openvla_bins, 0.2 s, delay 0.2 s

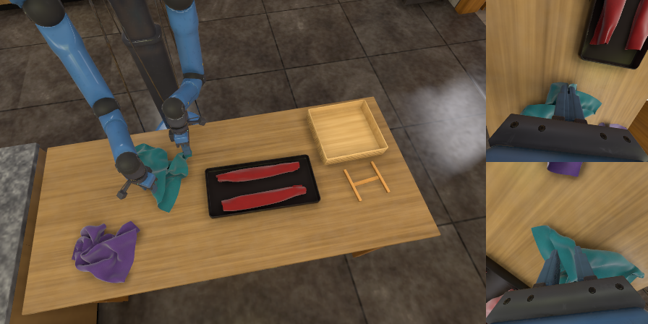R -370 102 1105, 2 44 90, -94 -30 16, 30. L -229 -45 1142, 6 64 76, 15 75 -64, 2. Base. Camera 1121, -2 -44 -90

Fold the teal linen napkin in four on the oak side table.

128 128 128 128 128 128 81 126 128 128 128 128 128 8 129 130 128
